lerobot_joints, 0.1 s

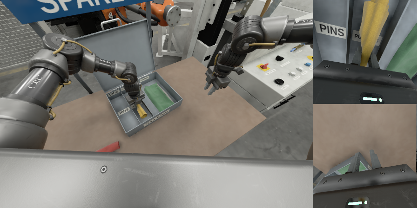R joints 111 36 -118 110 -69 10 56, 501 -267 1041, 0 1 -100, -96 -29 -1, 30. L joints 89 14 -124 93 -56 -3 23, 502 148 855, 0 0 -100, 58 -81 0, 19. Torso joints 814. Base. Head 2 58. Camera 119 3 1495, 53 2 -85, 4 -100 0
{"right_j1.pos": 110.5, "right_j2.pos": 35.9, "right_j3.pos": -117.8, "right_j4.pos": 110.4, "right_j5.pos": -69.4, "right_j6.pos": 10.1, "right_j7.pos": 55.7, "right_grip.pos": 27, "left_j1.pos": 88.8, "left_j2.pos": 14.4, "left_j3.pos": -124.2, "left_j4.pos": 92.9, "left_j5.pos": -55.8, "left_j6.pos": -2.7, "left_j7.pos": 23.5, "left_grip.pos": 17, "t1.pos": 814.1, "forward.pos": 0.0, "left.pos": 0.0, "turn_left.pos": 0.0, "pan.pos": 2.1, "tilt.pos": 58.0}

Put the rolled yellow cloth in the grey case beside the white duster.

{"right_j1.pos": 110.6, "right_j2.pos": 35.9, "right_j3.pos": -117.8, "right_j4.pos": 110.5, "right_j5.pos": -69.4, "right_j6.pos": 10.1, "right_j7.pos": 55.8, "right_grip.pos": 27, "left_j1.pos": 88.3, "left_j2.pos": 14.4, "left_j3.pos": -124.3, "left_j4.pos": 92.6, "left_j5.pos": -55.6, "left_j6.pos": -3.1, "left_j7.pos": 23.3, "left_grip.pos": 9, "t1.pos": 814.2, "forward.pos": 0.2, "left.pos": 0.0, "turn_left.pos": 0.0, "pan.pos": 2.2, "tilt.pos": 58.1}
